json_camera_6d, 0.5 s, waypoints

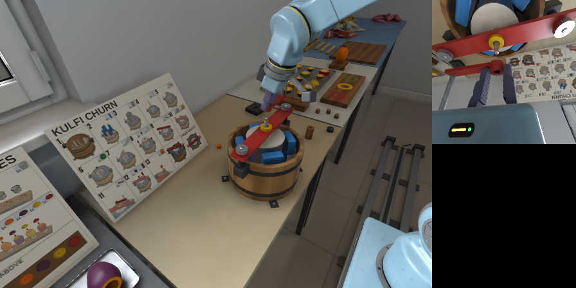R 129 -101 596, -14 67 73, -62 51 -59, 24. Base. Camera 564, -6 -78 -62
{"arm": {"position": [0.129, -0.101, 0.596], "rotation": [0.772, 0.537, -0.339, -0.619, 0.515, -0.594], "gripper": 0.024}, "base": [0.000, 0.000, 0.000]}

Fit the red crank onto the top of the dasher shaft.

{"arm": {"position": [0.132, -0.087, 0.606], "rotation": [0.787, 0.527, -0.321, -0.599, 0.526, -0.604], "gripper": 0.000}, "base": [0.000, 0.000, 0.000]}
